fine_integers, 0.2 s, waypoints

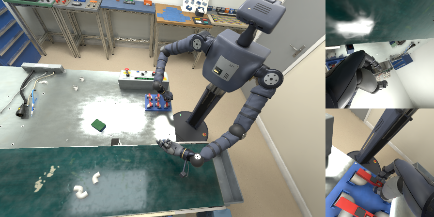R 245 -265 51, -2 1 -100, -73 68 2, 14, tips 16 31 125, 21 60 126, 4 59 125, -10 43 55, -22 42 51. L 648 -6 266, 22 -91 35, -1 35 93, 19, tips 15 -23 125, 15 -71 126, 7 -44 74, -10 -40 66, -21 -40 59. Base. Camera 899 121 1011, -48 -30 -83, -67 73 13
24508,-26541,5053,12487,-28738,-306,1365,1577,3095,12478,2149,5994,12608,416,5924,12500,-1004,4334,5549,-2199,4183,5088,64830,-596,26645,12018,1918,1415,1886,1483,-2342,12498,1502,-7073,12583,663,-4383,7412,-991,-3993,6605,-2110,-3952,5914,0,0,0

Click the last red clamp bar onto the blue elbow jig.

24516,-26559,5081,12475,-28732,-283,1839,1580,2855,12475,2051,6340,12604,425,6268,12494,-1034,4276,5560,-2140,4134,5128,64832,-603,26599,12016,1920,1411,2400,1485,-1958,12487,1479,-7452,12575,660,-4377,7414,-997,-3984,6604,-2082,-3955,5920,0,-2,-3
